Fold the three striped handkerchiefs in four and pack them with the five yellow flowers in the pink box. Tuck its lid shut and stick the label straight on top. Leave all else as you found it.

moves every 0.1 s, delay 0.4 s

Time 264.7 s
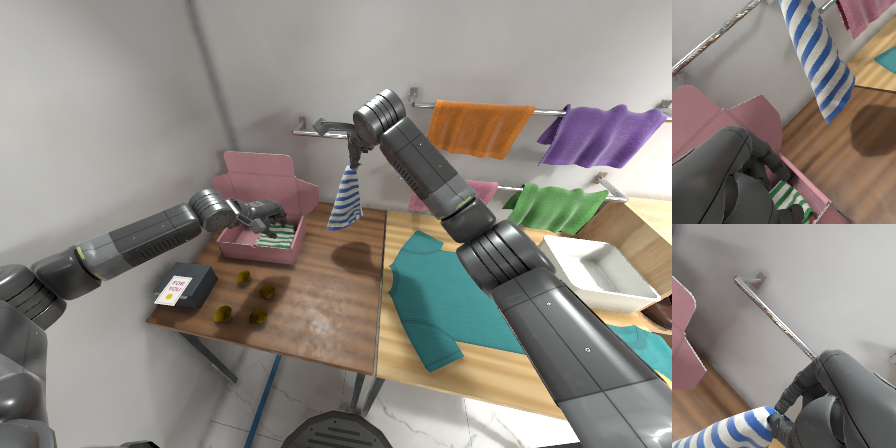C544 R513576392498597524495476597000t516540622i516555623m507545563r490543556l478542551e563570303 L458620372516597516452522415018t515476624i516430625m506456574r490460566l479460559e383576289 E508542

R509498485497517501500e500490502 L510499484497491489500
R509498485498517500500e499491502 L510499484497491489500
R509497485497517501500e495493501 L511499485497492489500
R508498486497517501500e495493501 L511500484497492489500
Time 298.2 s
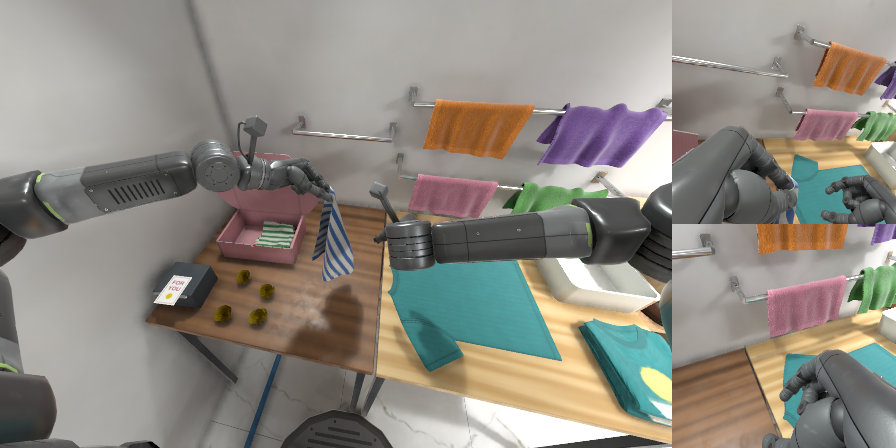C544 R531604352465580549581500559023t515521624i515573626m506544572r490540565l478540558e599544292 L496574354578559480476500403000t513459625i517448626m506455563r490457556l478459551e386546297 E508542

hold
hold
hold
hold
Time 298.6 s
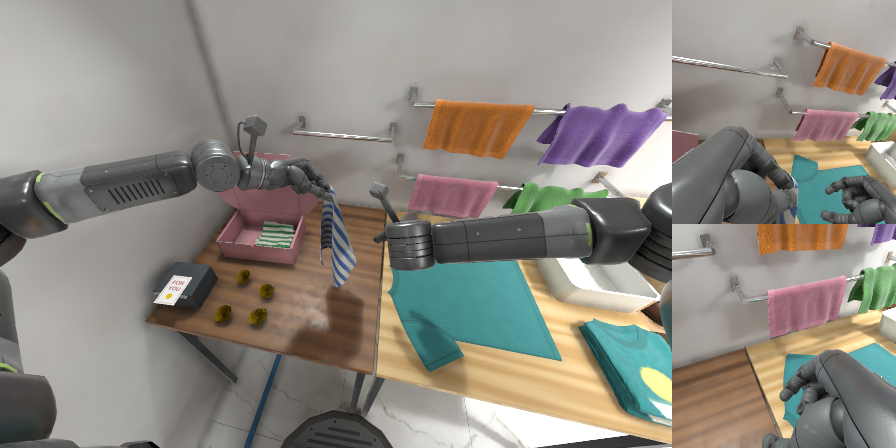C544 R531604352465580549581500559022t515521624i515573626m506544574r490540566l478540559e599544292 L496574354578559480476500403000t513459625i517448626m506455563r490457556l478459551e386546297 E508542

R506499496502499502500 L500499499
R513500493504499503500e518512489 L500499500501500501500
R521502488507499505500e531522480 L499499501501500502500
R524504486509499507500e536529474 L500498502501500504500
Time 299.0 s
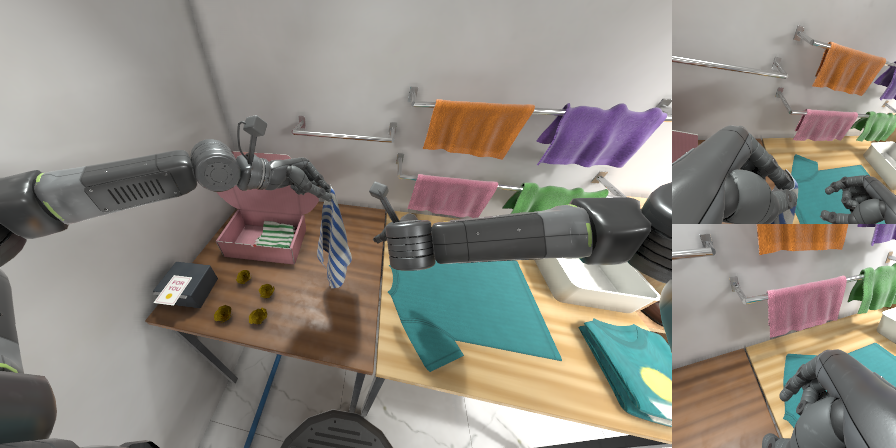C544 R531604352465580549581500559022t515521624i515573626m506544574r490540566l479539560e599544292 L496574354578559480476500403000t513459625i517448626m506455563r490457556l478459551e386546297 E508542

R522505485510498508500e534531471 L499498502501500504500
R518508484511498509500e529534470 L499499502501499504500
R511509485512497509500e524535471 L498498503501499503500
R505512485512497510500e520538471 L498498503501499503500
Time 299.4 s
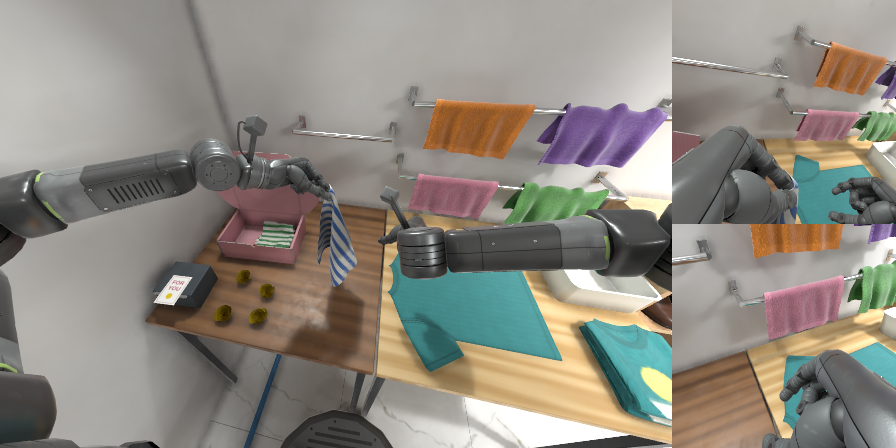C544 R535604350462576552580500559022t515521624i515573626m506544574r490540566l479539560e606549288 L496574355578560481476500403000t513459625i517448626m506455563r490457556l478459551e386546297 E508542

R501516484512496510500e515540471 L498499502
R501519484512496511500e512539469 L498498502501499502500
R500523483512496510500e508538470 L498499501501499502500
R499524483511497509500e506540468 L499499501501499502500
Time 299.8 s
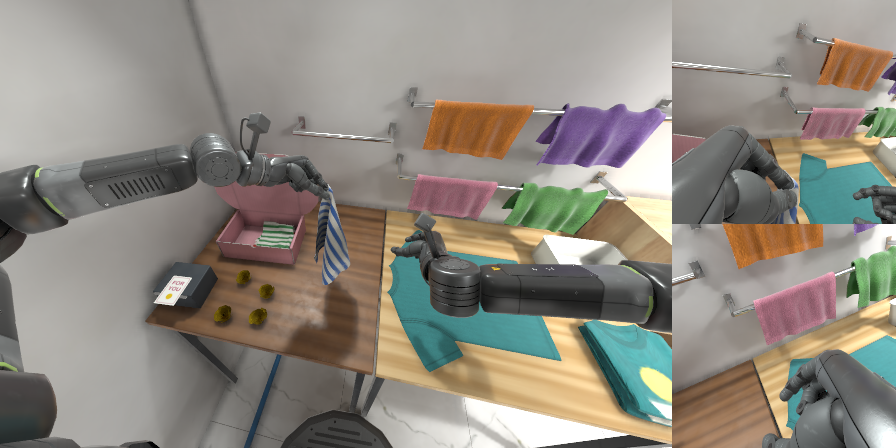C543 R542606345452563561579500562022t515521624i515573626m506544574r490540566l479539560e617561277 L495574356575564482477500403000t513459625i517448626m506455563r490457556l478459551e387545298 E508542

R498520485509497508500e502538469 L500499500500500502500
R499515489507498506500e500533470 L500499500
R500509494e499521480 L499499500500500501500
hold
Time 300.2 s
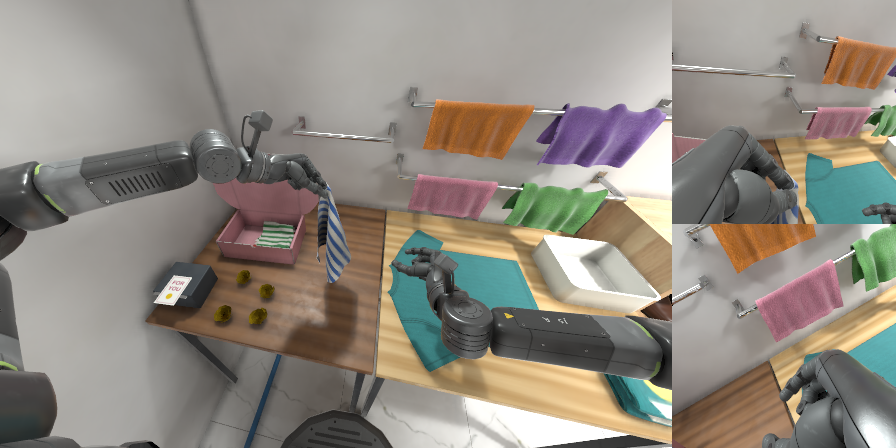C543 R542613339441545567575500566022t515521624i515573626m506544574r490540566l479539560e622577265 L494574358573567484478501402000t513459625i517448626m506455563r490457556l478459551e387544298 E508542

hold
hold
hold
hold
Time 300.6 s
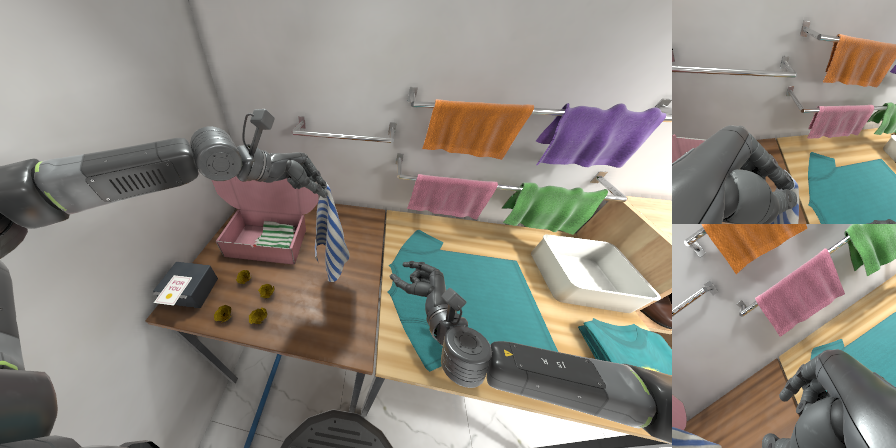C543 R541620335436534569573500568022t515521624i515573626m506544574r490540566l479539560e622589255 L493574358572568484478500402000t513459625i517448626m506455563r490457556l478459551e387543299 E508542

hold
hold
hold
L499499500
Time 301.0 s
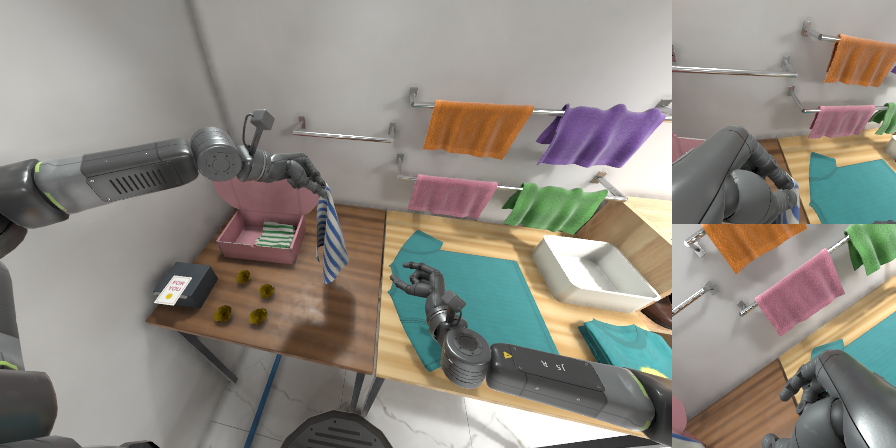C543 R541620335436534569573500568022t515521624i515573626m506544574r490540566l479539560e622590254 L493575358571568484478500402000t513459625i517448626m506455563r490457556l478459551e387543298 E508542

hold
hold
hold
hold
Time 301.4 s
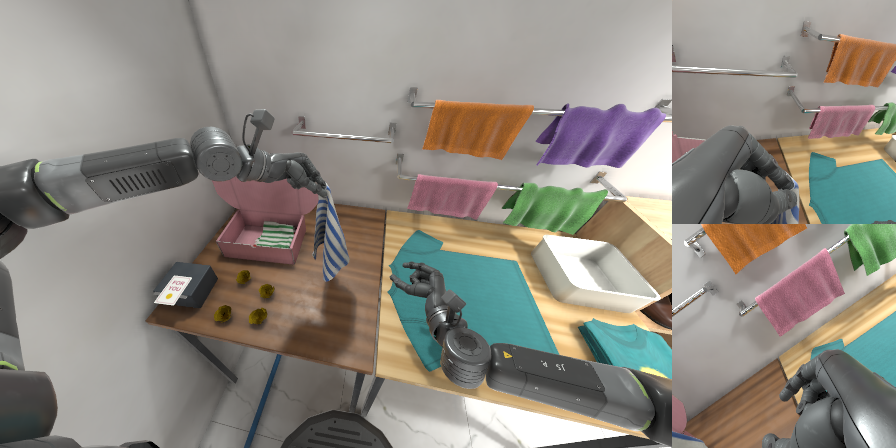C543 R541620335436534569573500568022t515521624i515573626m506544574r490540566l479539560e622590254 L493574358571568484478500402000t513459625i517448626m506455563r490457556l478459551e387543298 E508542

hold
hold
hold
hold
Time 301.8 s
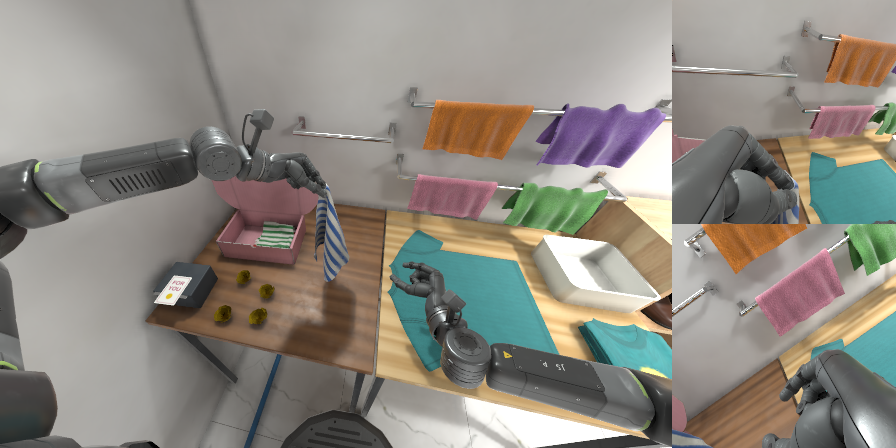C543 R541620335436534569573500568022t515521624i515573626m506544574r490540566l479539560e622590254 L493574359571568484478500402000t513459625i517448626m506455563r490457556l478459551e387544298 E508542

hold
hold
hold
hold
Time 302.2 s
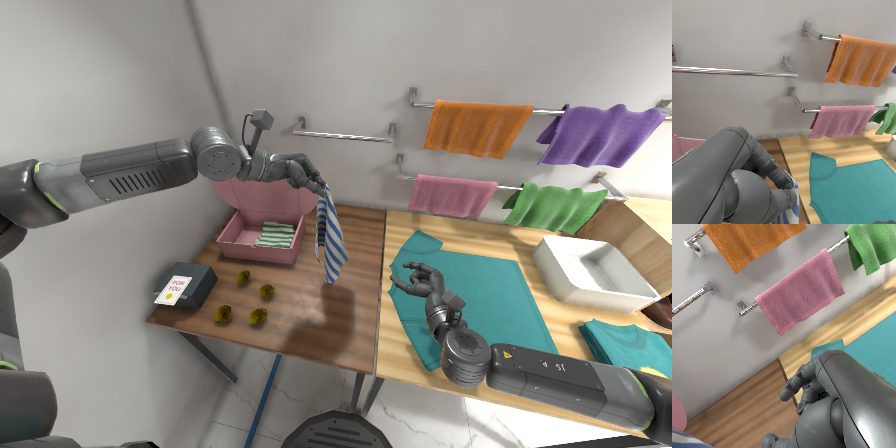C543 R541620335436534569573500568022t515521624i515573626m506544574r490540566l479539560e622590254 L493575359571568484478500402000t513459625i517448626m506455563r490457556l478459551e387544298 E508542

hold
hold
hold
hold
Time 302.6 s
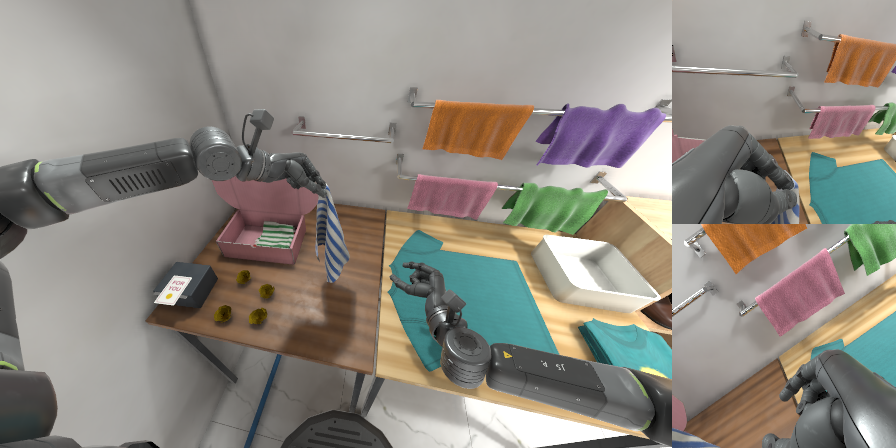C543 R541620335436534569573500568022t515521624i515573626m506544574r490540566l479539560e622590254 L493574359571568484478500402000t513459625i517448626m506455563r490457556l478459551e387544298 E508542

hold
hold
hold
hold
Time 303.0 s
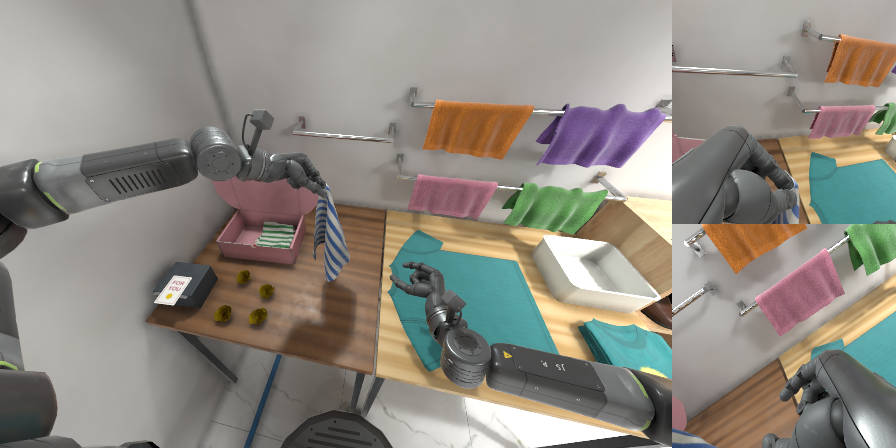C543 R541620335436534569573500568022t515521624i515573626m506544574r490540566l479539560e622590254 L493574359571568484478500402000t513459625i517448626m506455563r490457556l478459551e387544298 E508542

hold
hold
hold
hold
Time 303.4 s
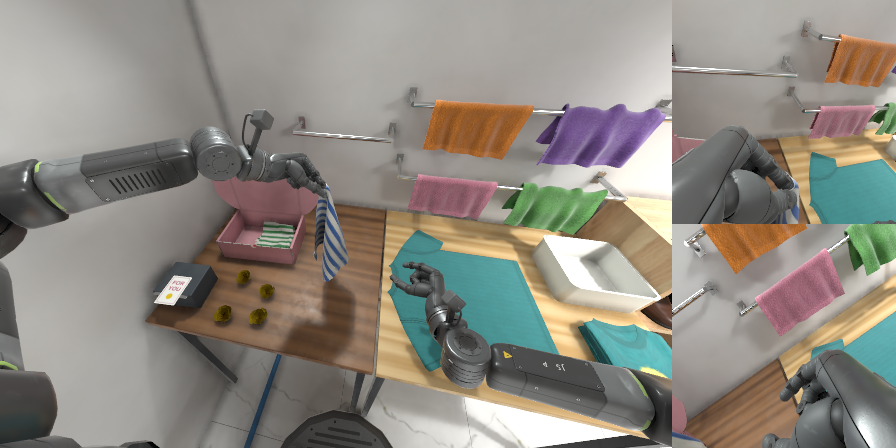C543 R541620335436534569573500568022t515521624i515573626m506544574r490540566l479539560e622590254 L493574359571568484478500402000t513459625i517448626m506455563r490457556l478459551e387544298 E508542

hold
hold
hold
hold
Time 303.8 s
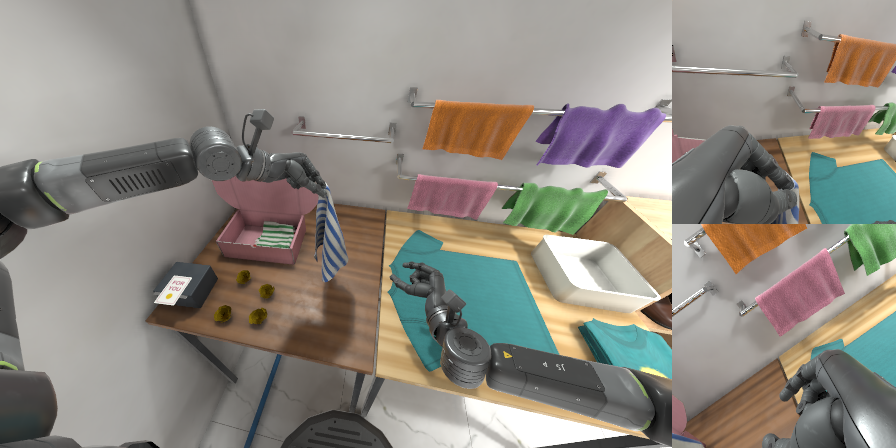C543 R541620335436534569573500568022t515521624i515573626m506544574r490540566l479539560e622590254 L493574359571568484478500402000t513459625i517448626m506455563r490457556l478459551e387544298 E508542

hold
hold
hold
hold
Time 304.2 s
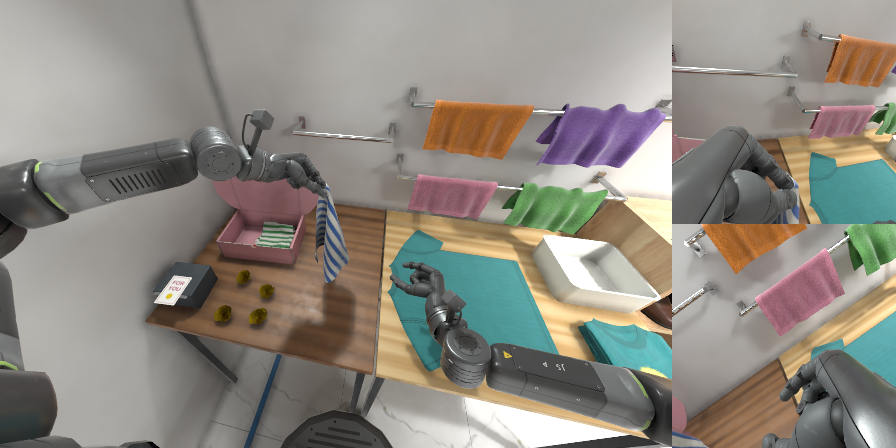C543 R541620335436534569573500568022t515521624i515573626m506544574r490540566l479539560e622590254 L493574359571568484478500402000t513459625i517448626m506455563r490457556l478459551e387544298 E508542

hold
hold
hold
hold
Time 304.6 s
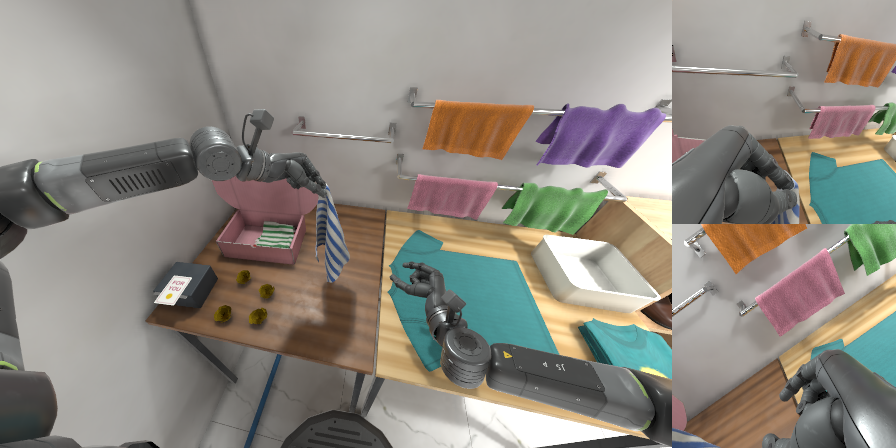C543 R541620335436534569573500568022t515521624i515573626m506544574r490540566l479539560e622590254 L493574359571568484478500402000t513459625i517448626m506455563r490457556l478459551e387544298 E508542

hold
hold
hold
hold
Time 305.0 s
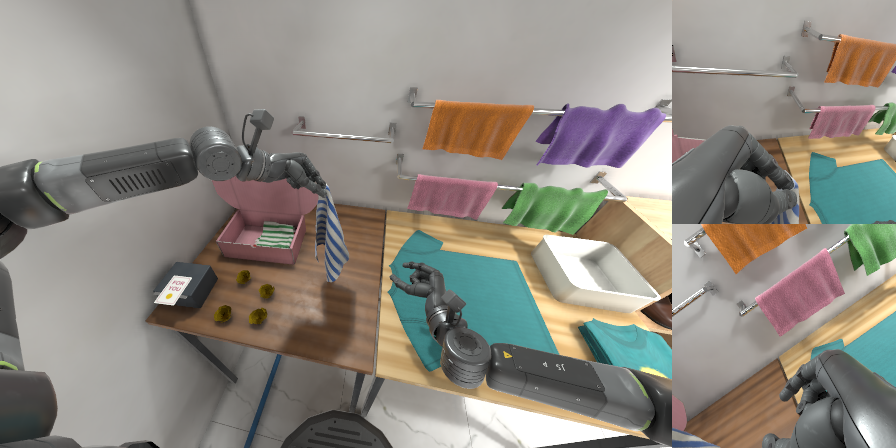C543 R541620335436534569573500568022t515521624i515573626m506544574r490540566l479539560e622590254 L493574359571568484478500402000t513459625i517448626m506455563r490457556l478459551e387544298 E508542

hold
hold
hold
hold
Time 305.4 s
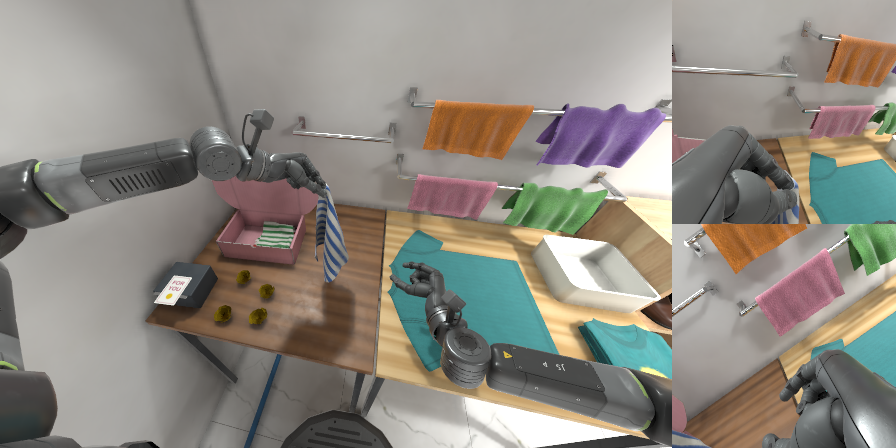C543 R541620335436534569573500568022t515521624i515573626m506544574r490540566l479539560e622590254 L493574359571568484478500402000t513459625i517448626m506455563r490457556l478459551e387544298 E508542

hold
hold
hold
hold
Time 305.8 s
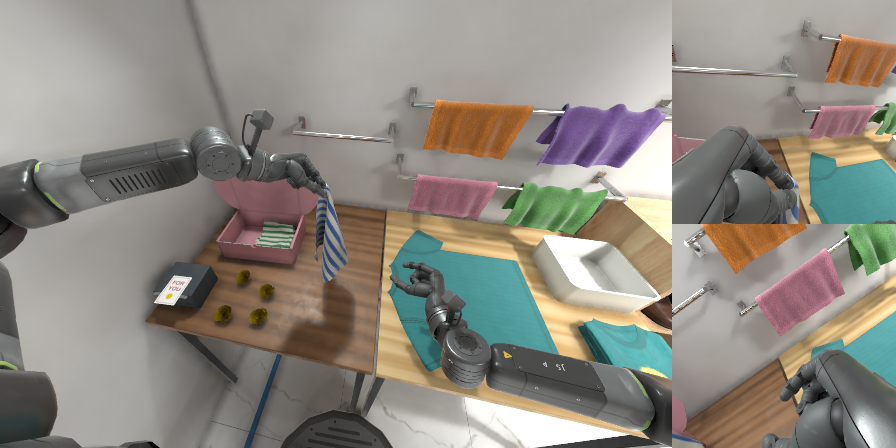C543 R541620335436534569573500568022t515521624i515573626m506544574r490540566l479539560e622590254 L493574359571568484478500402000t513459625i517448626m506455563r490457556l478459551e387544298 E508542

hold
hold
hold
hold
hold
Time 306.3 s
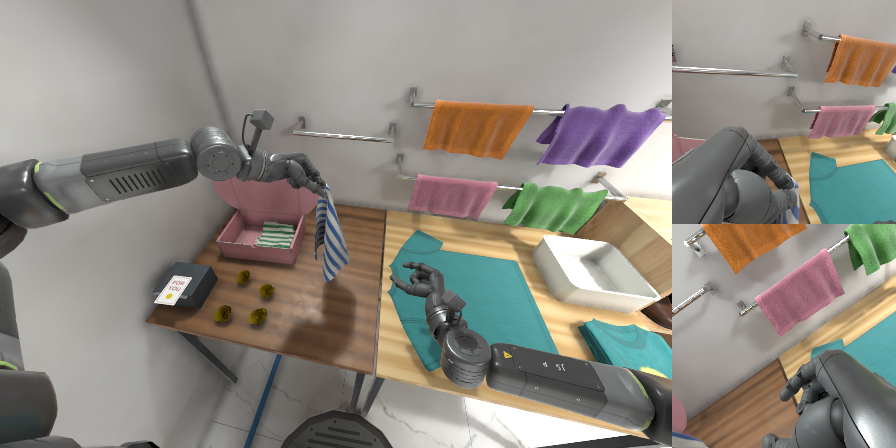C543 R541620335436534569573500568022t515521624i515573626m506544574r490540566l479539560e622590254 L493574359571568484478500402000t513459625i517448626m506455563r490457556l478459551e387544298 E508542

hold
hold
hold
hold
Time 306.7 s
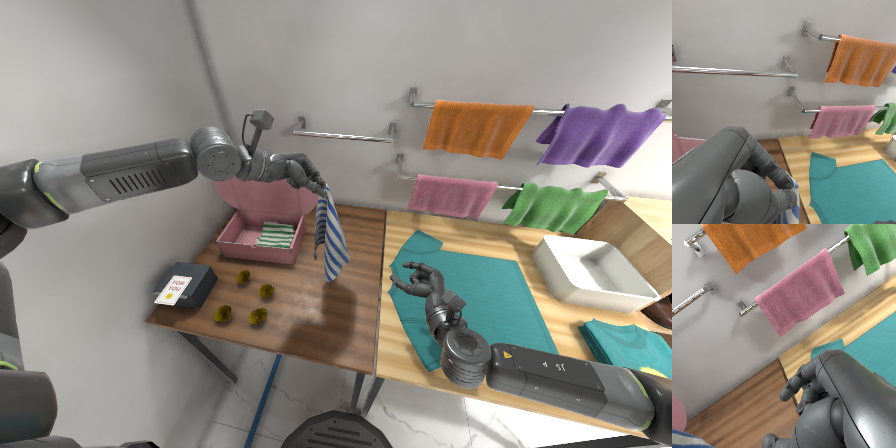C543 R541620335436534569573500568022t515521624i515573626m506544574r490540566l479539560e622590254 L493574359571568484478500402000t513459625i517448626m506455563r490457556l478459551e387544298 E508542

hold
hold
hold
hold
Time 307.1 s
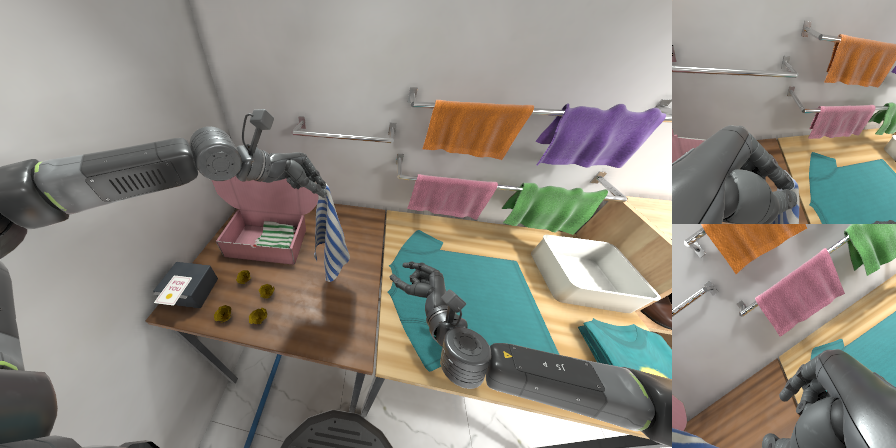C543 R541620335436534569573500568022t515521624i515573626m506544574r490540566l479539560e622590254 L493574359571568484478500402000t513459625i517448626m506455563r490457556l478459551e387544298 E508542

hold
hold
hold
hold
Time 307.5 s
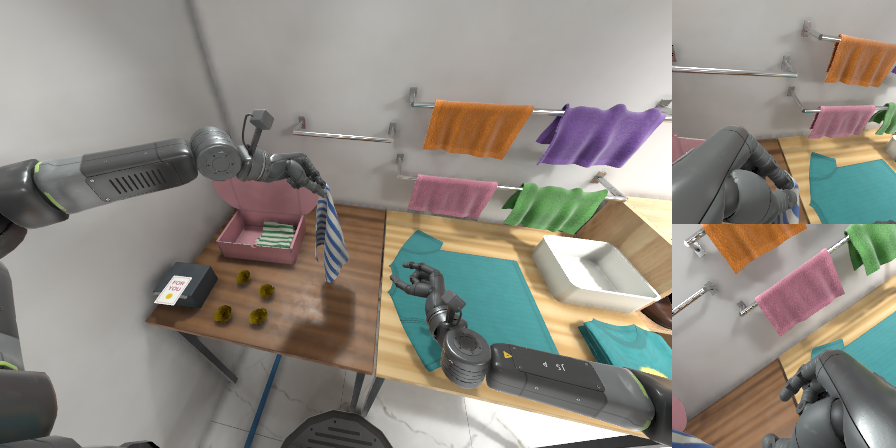C543 R541620335436534569573500568022t515521624i515573626m506544574r490540566l479539560e622590254 L493574359571568484478500402000t513459625i517448626m506455563r490457556l478459551e387544298 E508542

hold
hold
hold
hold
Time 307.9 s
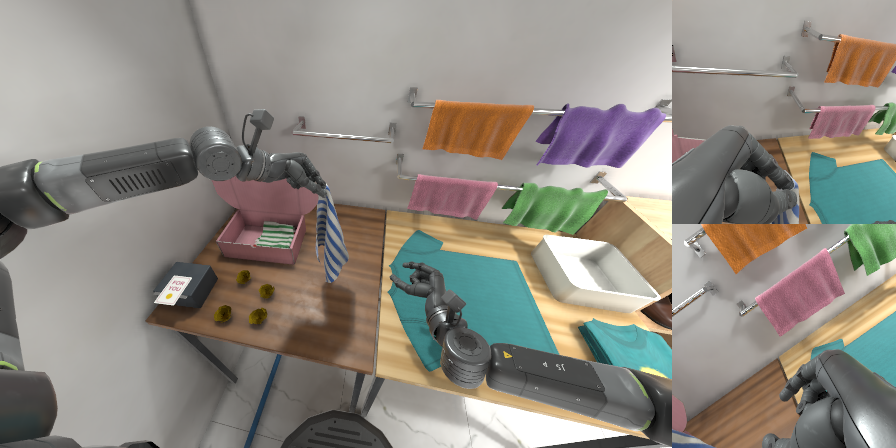C543 R541620335436534569573500568022t515521624i515573626m506544574r490540566l479539560e622590254 L493574359571568484478500402000t513459625i517448626m506455563r490457556l478459551e387544298 E508542

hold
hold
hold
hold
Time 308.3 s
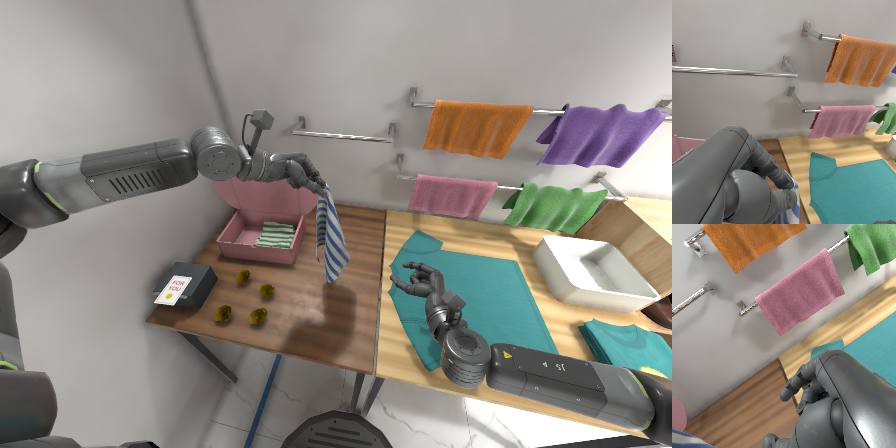C543 R541620335436534569573500568022t515521624i515573626m506544574r490540566l479539560e622590254 L493574359571568484478500402000t513459625i517448626m506455563r490457556l478459551e387544298 E508542

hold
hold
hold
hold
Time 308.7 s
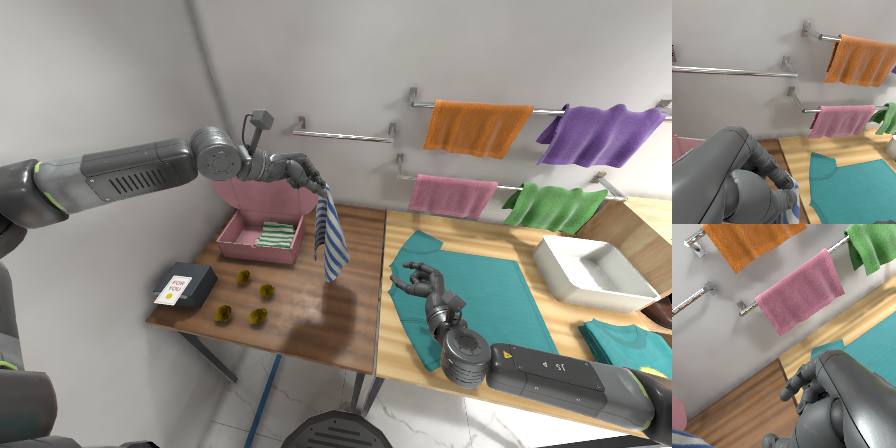C543 R541620335436534569573500568022t515521624i515573626m506544574r490540566l479539560e622590254 L493574359571568484478500402000t513459625i517448626m506455563r490457556l478459551e387544298 E508542

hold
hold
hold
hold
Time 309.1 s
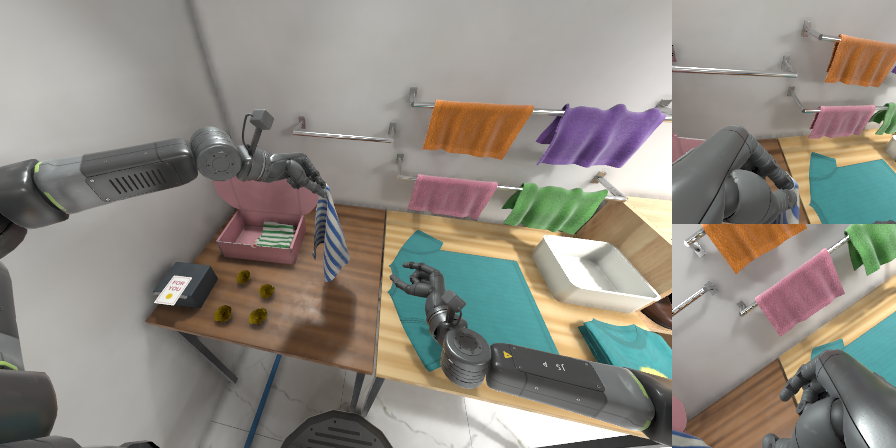C543 R541620335436534569573500568022t515521624i515573626m506544574r490540566l479539560e622590254 L493574359571568484478500402000t513459625i517448626m506455563r490457556l478459551e387544298 E508542

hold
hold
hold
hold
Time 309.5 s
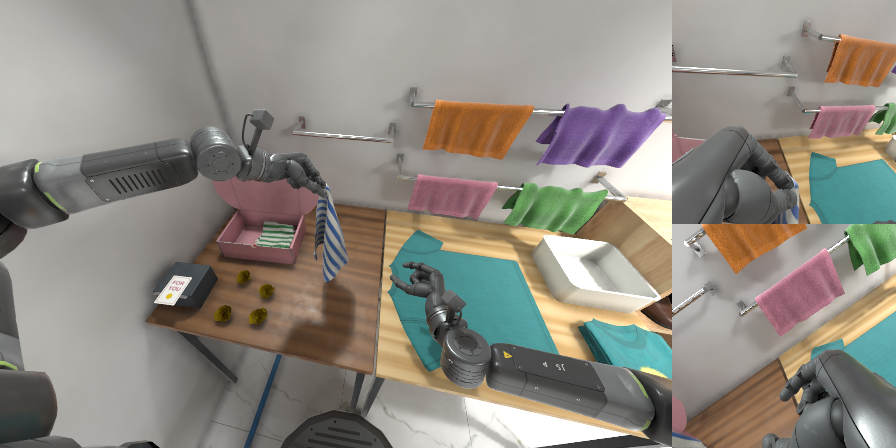C543 R541620335436534569573500568022t515521624i515573626m506544574r490540566l479539560e622590254 L493574359571568484478500402000t513459625i517448626m506455563r490457556l478459551e387544298 E508542

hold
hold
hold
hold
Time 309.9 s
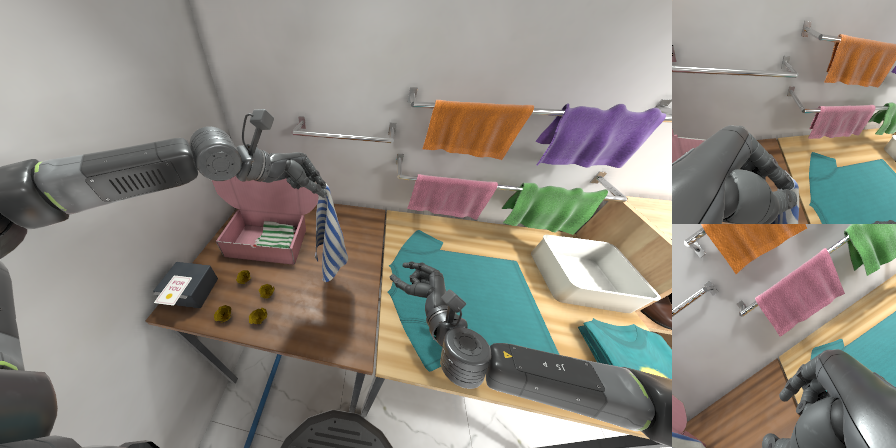C543 R541620335436534569573500568022t515521624i515573626m506544574r490540566l479539560e622590254 L493574359571568484478500402000t513459625i517448626m506455563r490457556l478459551e387544298 E508542

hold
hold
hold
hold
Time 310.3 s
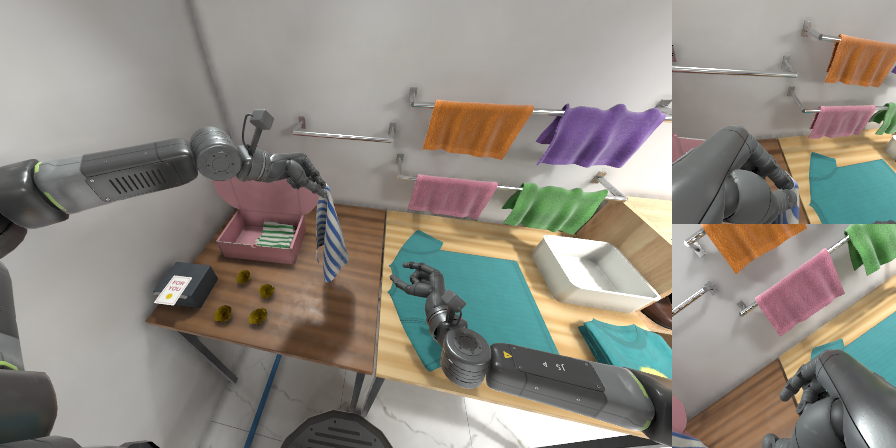C543 R541620335436534569573500568022t515521624i515573626m506544574r490540566l479539560e622590254 L493574359571568484478500402000t513459625i517448626m506455563r490457556l478459551e387544298 E508542

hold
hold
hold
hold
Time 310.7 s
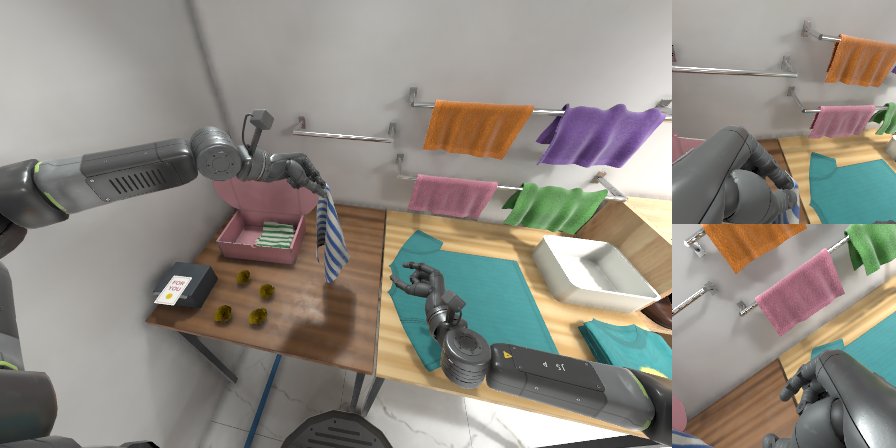C543 R541620335436534569573500568022t515521624i515573626m506544574r490540566l479539560e622590254 L493574359571568484478500402000t513459625i517448626m506455563r490457556l478459551e387544298 E508542

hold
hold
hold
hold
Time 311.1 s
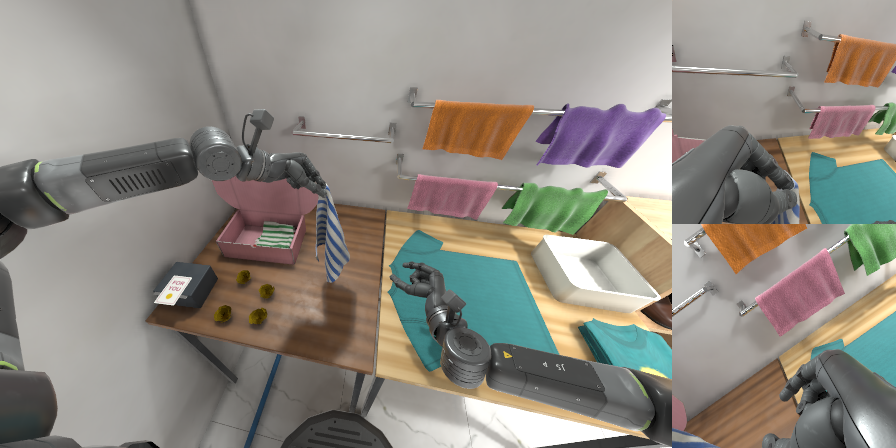C543 R541620335436534569573500568022t515521624i515573626m506544574r490540566l479539560e622590254 L493574359571568484478500402000t513459625i517448626m506455563r490457556l478459551e387544298 E508542

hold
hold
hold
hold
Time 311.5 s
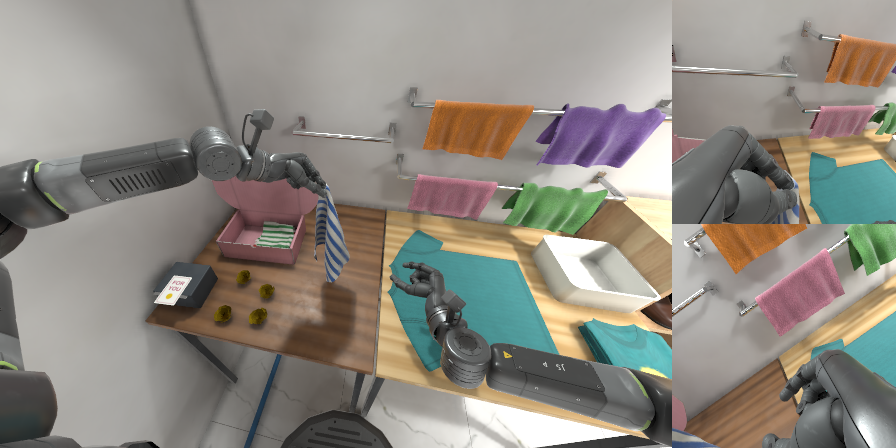C543 R541620335436534569573500568022t515521624i515573626m506544574r490540566l479539560e622590254 L493574359571568484478500402000t513459625i517448626m506455563r490457556l478459551e387544298 E508542

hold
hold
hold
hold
